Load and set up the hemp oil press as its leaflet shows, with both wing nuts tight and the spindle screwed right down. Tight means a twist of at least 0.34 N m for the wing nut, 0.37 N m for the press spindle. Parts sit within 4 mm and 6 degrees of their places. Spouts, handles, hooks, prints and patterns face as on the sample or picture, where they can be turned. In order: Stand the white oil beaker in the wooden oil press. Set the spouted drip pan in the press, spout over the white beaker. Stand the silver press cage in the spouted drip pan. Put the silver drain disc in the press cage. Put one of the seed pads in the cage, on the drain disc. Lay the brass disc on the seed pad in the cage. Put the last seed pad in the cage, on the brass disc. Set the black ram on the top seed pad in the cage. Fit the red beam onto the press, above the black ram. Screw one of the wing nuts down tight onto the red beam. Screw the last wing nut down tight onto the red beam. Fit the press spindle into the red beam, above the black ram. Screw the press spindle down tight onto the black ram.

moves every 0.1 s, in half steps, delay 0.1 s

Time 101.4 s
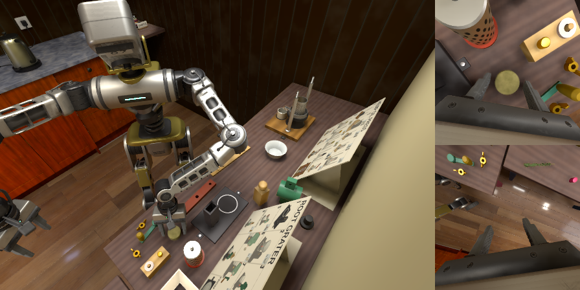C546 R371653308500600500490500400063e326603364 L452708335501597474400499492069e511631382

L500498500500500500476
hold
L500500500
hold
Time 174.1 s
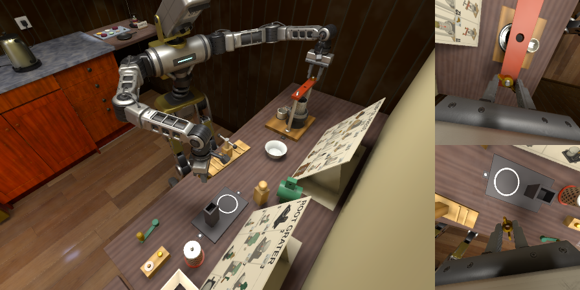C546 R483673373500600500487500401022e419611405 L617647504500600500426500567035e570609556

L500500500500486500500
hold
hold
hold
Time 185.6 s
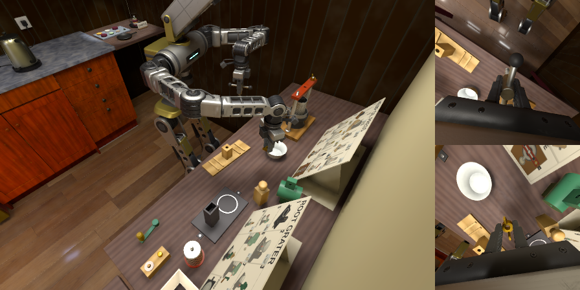C546 R551673411500600500537500407022e479612408 L525657497500600500531500595023e554612561

B500500525
R497500497 L499498498 B500500512
L499498496500502500500 B506500503
B518500501
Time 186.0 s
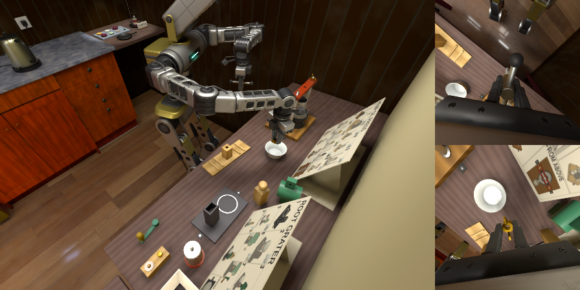C546 R559673420500600500544500410022e488612411 L526657503500600500523500597023e550612571

B533500502
B546500504
B553500504
B553500504
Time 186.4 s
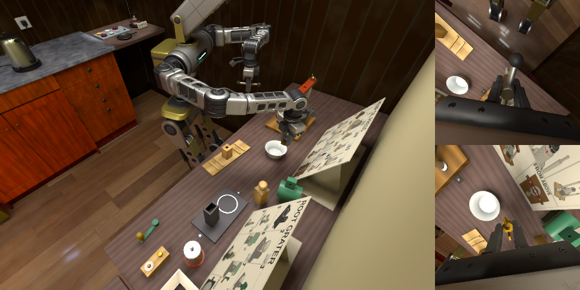C546 R569672417500600500545500411022e500612406 L535657500500600500524500597023e562612566

B548500504
B537500503
B522500502
hold
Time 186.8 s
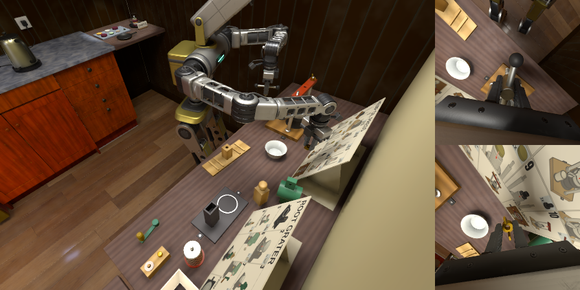C546 R593673409500600500546500411022e521612399 L559657492500600500522500597023e581612560

hold
hold
L500498500
hold
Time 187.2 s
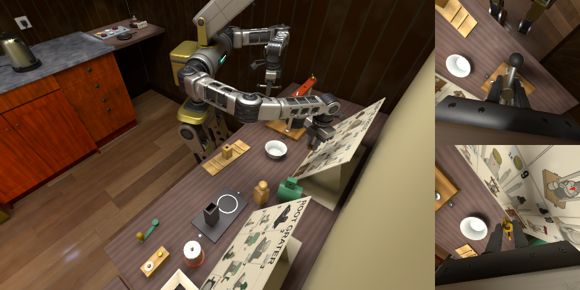C546 R594672409500600500546500411022e523612399 L560657492500600500522500598023e583612559

hold
hold
hold
R498486521 L517498521
R495470544500502500500 L534498544
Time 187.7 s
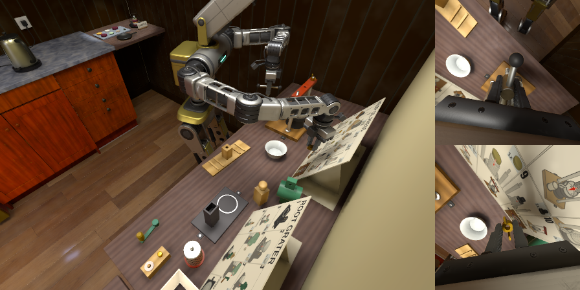C546 R594673409500600500546500411022e523612399 L560657492500600500522500598023e583612559

R496454566 L548498563
R495446579500504500500 L561496575
R492442586 L567496584
R493440590500504502500 L570498589
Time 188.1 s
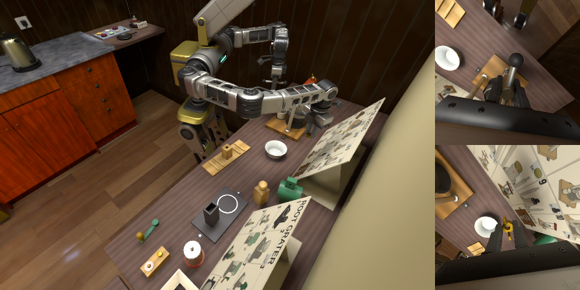C546 R593664422500600500544500410022e524607400 L570657504500600500522500598023e580613575

R493438592 L570498589
R493440592500504500500 L570498587
R491440592500504500500 L562498577
R491440590 L551498565
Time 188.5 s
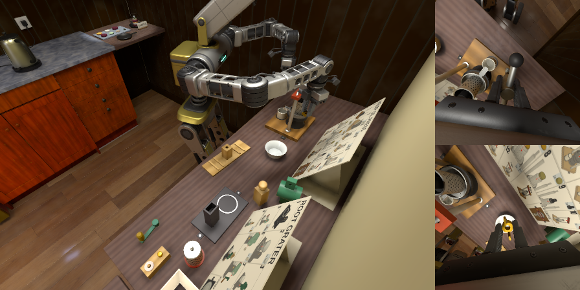C546 R592650442500600500542500409022e529600407 L586657524500600500522500598023e572614594

R494446583500502500500 L536498543
R496458575500504500500 L522496526
R496476556 L508496510
R496492538502502500500
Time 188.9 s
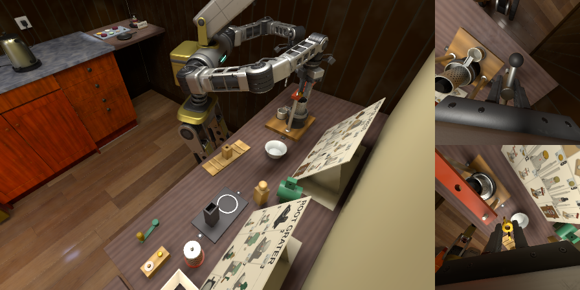C546 R590639461500600499540499408022e534594418 L594657534500600500522500597023e567615600

R498504519 L500498498
R499510506
R500508500
R500504498
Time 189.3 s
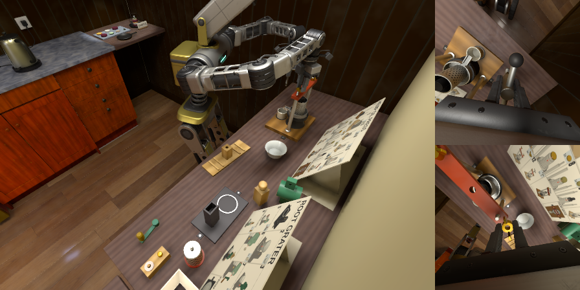C546 R590639467500600500539500408022e535593421 L595657535500600500522500598023e567615600

hold
hold
hold
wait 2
R501502512
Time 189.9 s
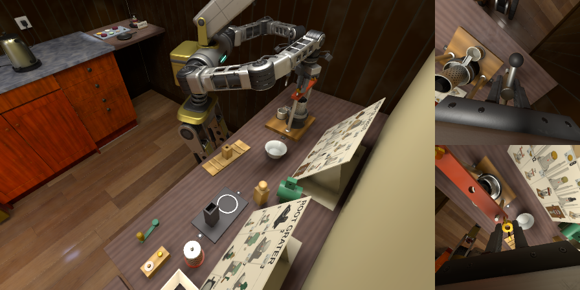C546 R590639466500600500539500408022e535594420 L595657535500600500522500598023e567615600

R501506522
R502508526
R501508524
R500508518
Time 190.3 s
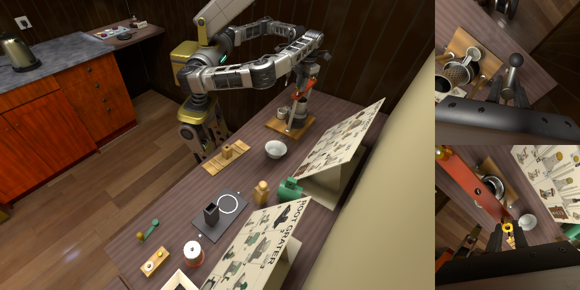C546 R590641471500600500539500408022e536594423 L595657535500600500522500598023e567615600

R500508510
R501506504
R500506500
R500508500
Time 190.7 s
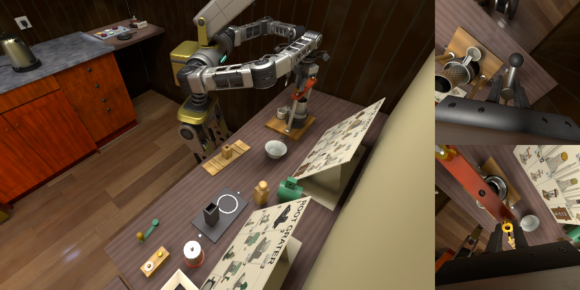C546 R590642473500600500539500408022e537595425 L595657535500600500522500598023e567615600

R500508498
R498506500
hold
R500500500
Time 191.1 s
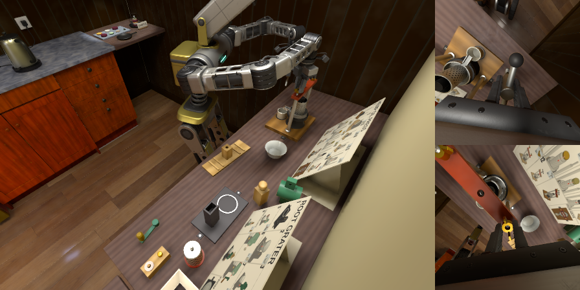C546 R590644473500600500539500408022e537596424 L595657535500600500522500598023e567615600

hold
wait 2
R498506500500504500500
R498510500500510500500
R500510500500526500500
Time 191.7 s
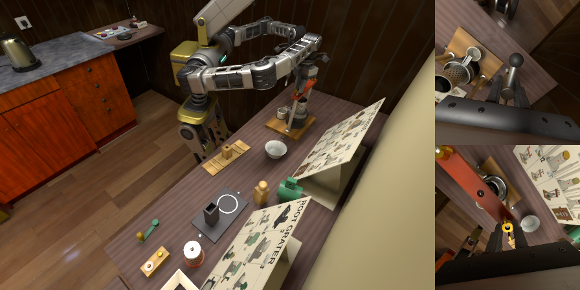C546 R590644473500600500538500407022e537596424 L595657535500600500522500598023e567615600

R500508500500544500500
R500504500500564500500
R500502500500580500500
R498502500500588500500e496484501
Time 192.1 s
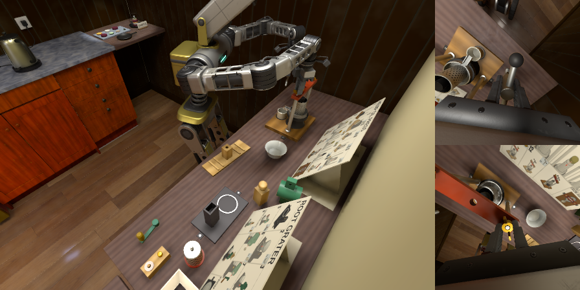C546 R590646473500600500506500400022e537596424 L595657535500600500522500598023e567615600

R498502500498588500500
R498502500498580500500
R498502500500568500500
R500502500500550500500
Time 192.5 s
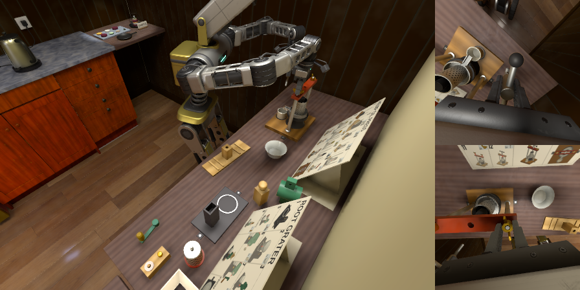C546 R590646473500600500445500417022e536593425 L595657535500600500522500598023e567615600

R500502500500532500500
R500502500500516500500
R500502500500504500536
hold
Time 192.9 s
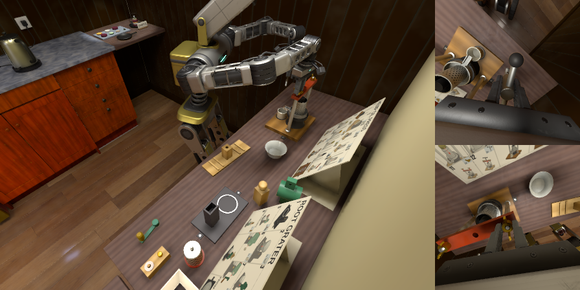C546 R590646473500600500424500435022e536592425 L595657535500600500522500598023e567615600

hold
R500500500
hold
hold
R498494509
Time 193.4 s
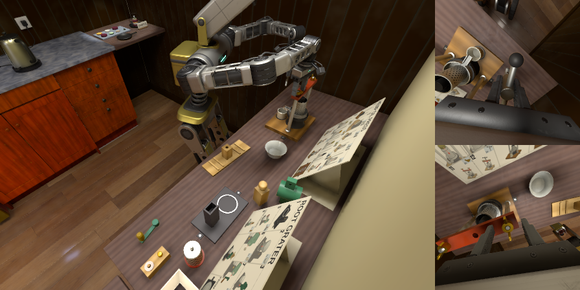C546 R590646473500600500424500435058e536593425 L595657535500600500522500598023e567615600

R496488521500498502500
R495488544502488500500
R499496562502476500500
R518500555500472500500
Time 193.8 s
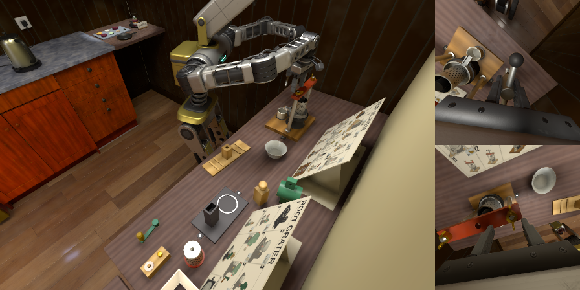C546 R590644480500600501429500430058e537592428 L595657535500600500522500598023e567615600

R538502533500472500500
R550500504500470500500
R550500477500470500500
R531500456500472498500
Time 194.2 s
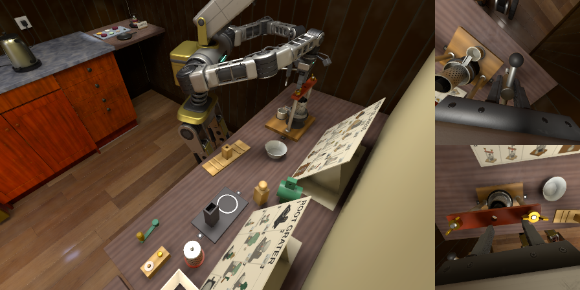C546 R598644485499600500446500416058e541594440 L595657535500600500522500598023e567615600

R505502448500472498500
R470502455500472500500
R443500473500472500500
R431500501500470500500
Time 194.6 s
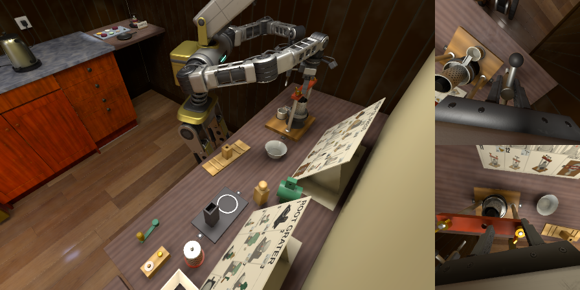C546 R596645476499600500466500406058e540595434 L595657535500600500522500598023e567615600

R430500525500470500500
R452498545500472500500
R483498553500472500500
R515500548500472502500
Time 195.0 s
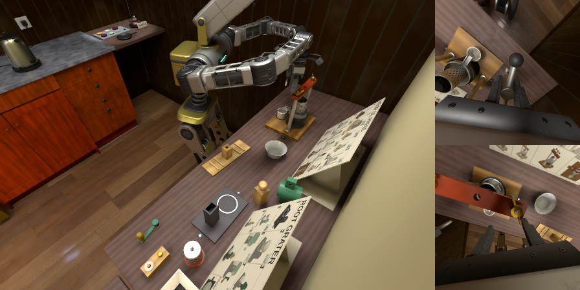C546 R585645482500600500488500401059e537593426 L595657535500600500522500598023e567615600

R540502532500472502500
R553502507502472500500
R551500481502472500500
R528500459500472500500
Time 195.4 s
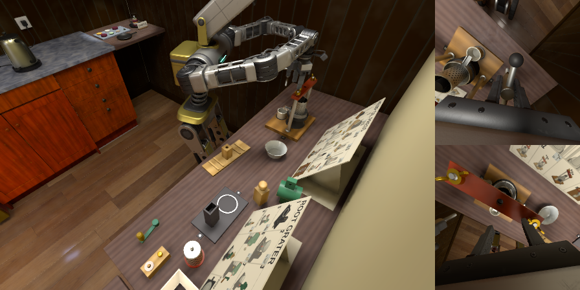C546 R593645486499600501509501400058e540595436 L595657535500600500522500598023e567615600

R499502447500470498500
R466500448500470498500
R440500458500472500500
R431500482500472500500
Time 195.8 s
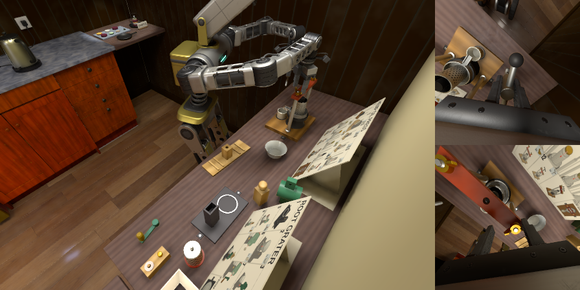C546 R590645476500600501531501405058e539596429 L595657535500600500522500598023e567615600

R435500510500472500500
R459500536500472500500
R488500550500472502500
R519500549500472502500
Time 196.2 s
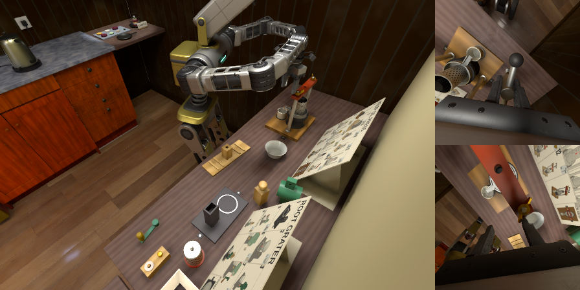C546 R579645479500600500551500414059e535595421 L595657535500600500522500598023e567615600

R541500536500472500500
R550500512500470500500
R547500482500470500500
R525502454502472500500
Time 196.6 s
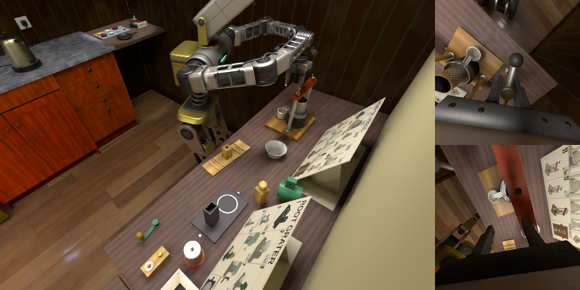C546 R588645485499600500569501428058e539596431 L595657535500600500522500598023e567615600

R499502437502472498500
R471502435500472498500
R449500445498472500500
R441500474500472500500
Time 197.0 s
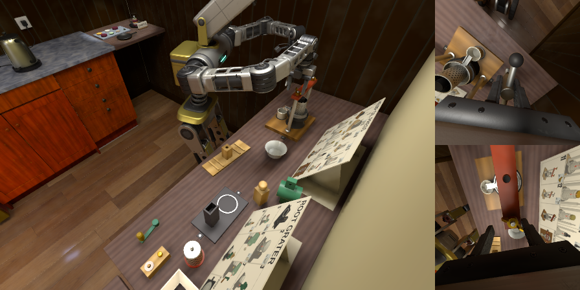C546 R586646472500600500583500444058e537597422 L595657535500600500522500598023e567615600

R446498506500472500500
R465500536500472500500
R489500554500472502500
R515500552500472502500
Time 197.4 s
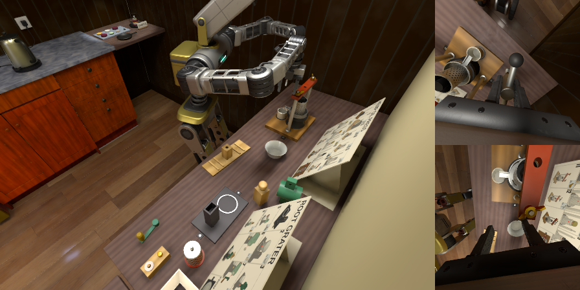C546 R577645474500600500592500461058e534597416 L595657535500600500522500598023e567615600

R537500539500470500500
R549500508500470500500
R548502475500472500500
R531502446502472500500
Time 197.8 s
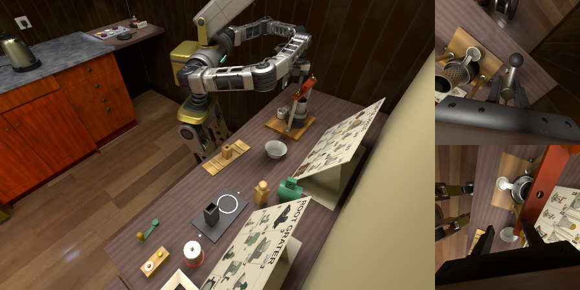C546 R584646480499600500599501485058e538598425 L595657535500600500522500598023e567615600

R514502432502474500500
R507500458500484498500
R509502492
R511502514
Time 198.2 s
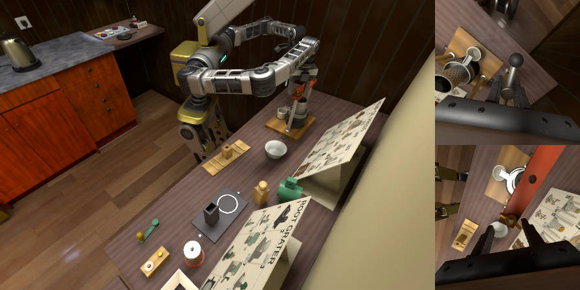C546 R588646470500600501600500501058e536600420 L595657535500600500522500598023e567615600

R510504516
R506504509
R503504503
hold
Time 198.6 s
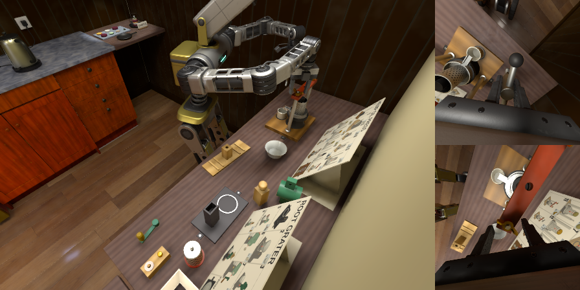C546 R590647473500600500600500501058e538600423 L595657535500600500522500598023e567615600

R500502500
hold
hold
R500500500500520500476
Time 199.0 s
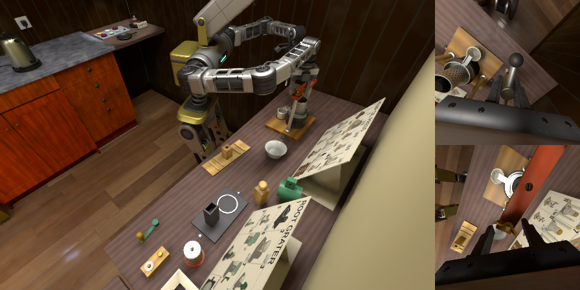C546 R590647473500600500600500501058e538600424 L595657535500600500522500598023e567615600

R500500500500544500500
R500498500500568500500
R500498500500588500500
R500500500500596500500
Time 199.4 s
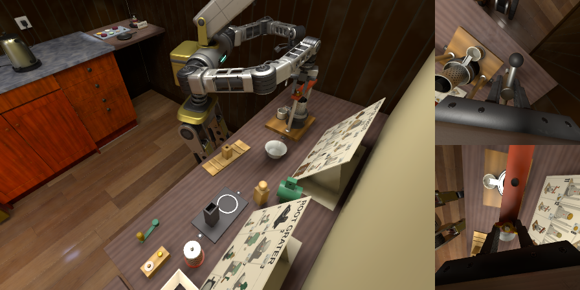C546 R590647473500600500592501462034e538600424 L595657535500600500522500598023e567615600

R500500500500598500500
R500500500500598500500e498486502
R500500500500596500500
R500500498498586500500
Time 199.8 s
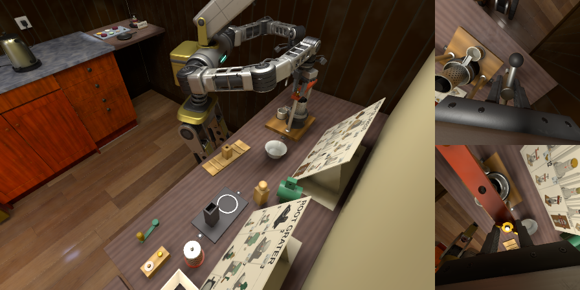C546 R590647473500600501542501409034e537598424 L595657535500600500522500598023e567615600

R500500498500574500500
R500500500500558500500
R500500500500540500500
R500498500500522500500
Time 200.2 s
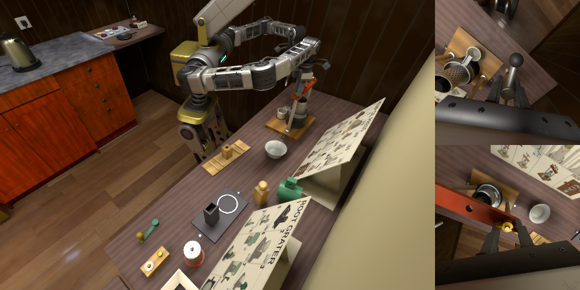C546 R590647473500600500493500400035e537596424 L595657535500600500522500598023e567615600

hold
hold
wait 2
R500498500500504500515
hold
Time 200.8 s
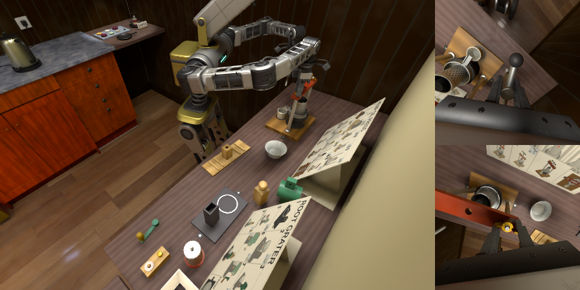C546 R590647473500600500489500401035e537596424 L595657535500600500522500598023e567615600

hold
hold
hold
hold
R500476498 L500484500500482500500e502488500
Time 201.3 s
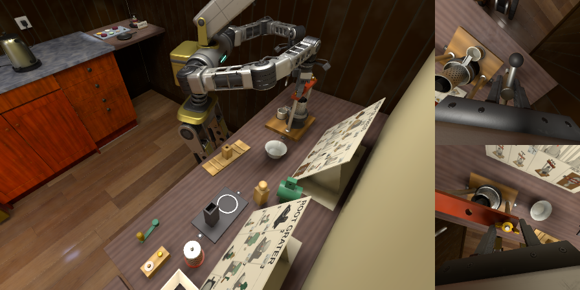C546 R590647473500600500487500401050e537596424 L595657535500600500522500598023e567615600

R497452497 L500470500500460500500e503486497
R493446485e498484500 L500460500500444500500e503484495
R487456468e483480477 L500456498500434500500e507482494
R479478443 L501452496500428500500
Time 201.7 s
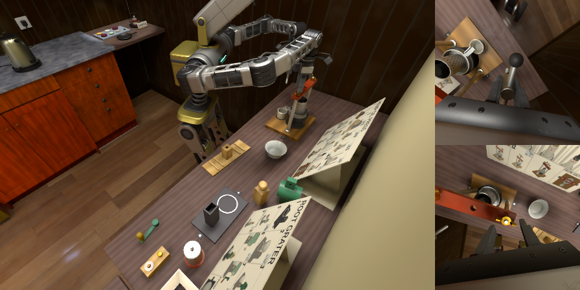C546 R589639472500600500487500401050e536593424 L595652535500600500496500600023e567612600

R471502424 L500452490500426500500
R467522413 L502460481502424500500
R464532410 L504468472502424500500e517480474
R464538412 L504474462500424500500e516466470
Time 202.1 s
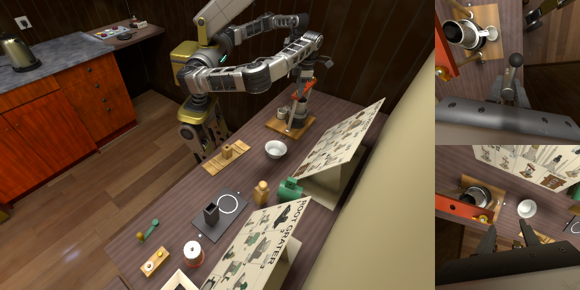C546 R584638456500600500487500401050e528592410 L595642533500600500443500582023e570609597

R468542417 L505476456500424500500e517466466
R475544434498500500500 L506478454500424500500e518476461
R482544455 L508480453500424500500
R489536476 L509480455500424500500e514470460
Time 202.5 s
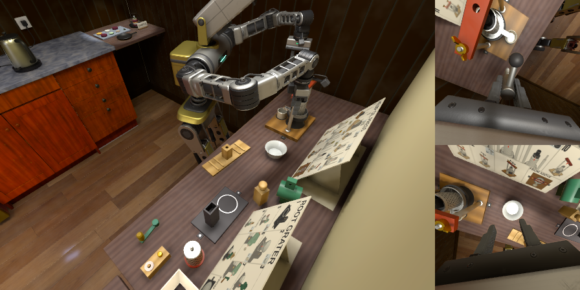C546 R577647438500600500487500401050e518597396 L596637523500600500407500537023e574602589

R496526491 L506478454500424498500e510462461
R498514498 L504480454500422498500e510468459
L506480454500422500500e509476457
L506480454500424500500
